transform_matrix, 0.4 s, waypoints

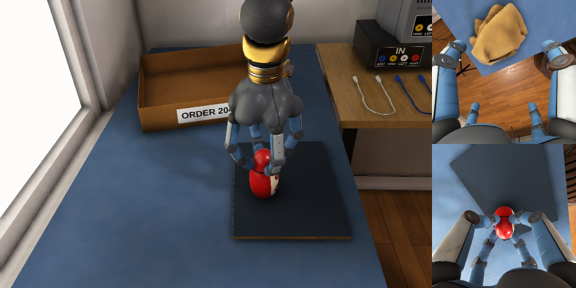R 573 -398 103, 0 0 -100, 0 100 0, 36, tips 0 -26 178, 27 1 178, 0 30 178, -28 0 178. L 715 402 253, 0 0 -100, 0 -100 0, 195, tips 0 110 179, 110 0 179, 0 -110 179, -110 0 179. Camera 780 144 571, -16 -79 -59, -97 25 -6
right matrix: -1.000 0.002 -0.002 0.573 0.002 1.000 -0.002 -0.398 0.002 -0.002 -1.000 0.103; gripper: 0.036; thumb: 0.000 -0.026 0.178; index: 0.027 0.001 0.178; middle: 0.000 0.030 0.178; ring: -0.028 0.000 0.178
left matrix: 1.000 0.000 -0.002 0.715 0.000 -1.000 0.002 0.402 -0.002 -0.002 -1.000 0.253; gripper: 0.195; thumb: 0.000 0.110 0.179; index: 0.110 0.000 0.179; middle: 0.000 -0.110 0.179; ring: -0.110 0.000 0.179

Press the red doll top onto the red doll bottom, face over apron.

right matrix: -1.000 0.001 -0.002 0.574 0.001 1.000 -0.002 -0.398 0.002 -0.002 -1.000 0.101; gripper: 0.046; thumb: 0.000 -0.034 0.177; index: 0.035 0.001 0.178; middle: 0.000 0.037 0.177; ring: -0.036 0.000 0.177
left matrix: 1.000 0.000 -0.003 0.715 0.000 -1.000 0.002 0.402 -0.003 -0.002 -1.000 0.252
